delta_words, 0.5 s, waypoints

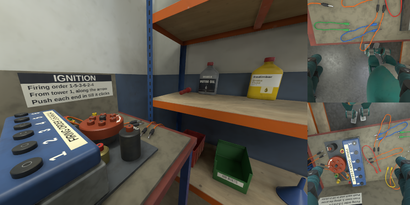R -188 -238 92, 0 100 0, -70 0 -72, 126, tips 0 -75 146, 12 74 147, -12 74 147. L -294 -119 -178, 0 100 0, 70 0 72, 126, tips 0 75 145, 12 -74 147, -12 -74 147. Base. Head -46 14. Camera 1071, 0 24 97, 100 0 0

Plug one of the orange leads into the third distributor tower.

R left 3 down 1 away 1 tipaway 0 L left 2 down 1 away 1 tipaway 0 B558541367
